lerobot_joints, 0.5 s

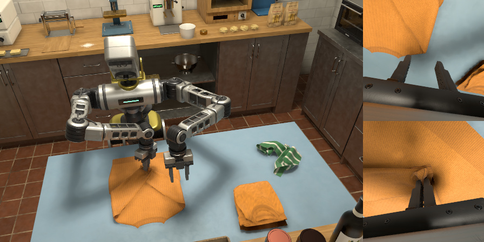R joints 101 3 -107 110 -89 78 -122, 317 30 852, 10 -9 -99, -73 67 -14, 4. L joints 98 37 -89 92 -90 90 -125, 507 158 962, 15 -1 -99, 0 100 -1, 51. Torso joints 347. Base. Camera 1356 33 1932, -78 13 -62, 18 98 -2
{"right_j1.pos": 100.9, "right_j2.pos": 3.2, "right_j3.pos": -107.1, "right_j4.pos": 110.0, "right_j5.pos": -89.3, "right_j6.pos": 77.7, "right_j7.pos": -121.7, "right_grip.pos": 3, "left_j1.pos": 98.3, "left_j2.pos": 36.9, "left_j3.pos": -89.0, "left_j4.pos": 92.1, "left_j5.pos": -90.0, "left_j6.pos": 90.4, "left_j7.pos": -124.6, "left_grip.pos": 46, "t1.pos": 346.8, "forward.pos": 0.0, "left.pos": 0.0, "turn_left.pos": 0.0}

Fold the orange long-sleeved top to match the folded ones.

{"right_j1.pos": 104.6, "right_j2.pos": -9.3, "right_j3.pos": -109.8, "right_j4.pos": 108.0, "right_j5.pos": -91.3, "right_j6.pos": 85.8, "right_j7.pos": -111.7, "right_grip.pos": 17, "left_j1.pos": 98.3, "left_j2.pos": 36.8, "left_j3.pos": -89.0, "left_j4.pos": 92.1, "left_j5.pos": -90.0, "left_j6.pos": 90.4, "left_j7.pos": -124.6, "left_grip.pos": 46, "t1.pos": 346.7, "forward.pos": -0.1, "left.pos": 0.0, "turn_left.pos": 0.0}
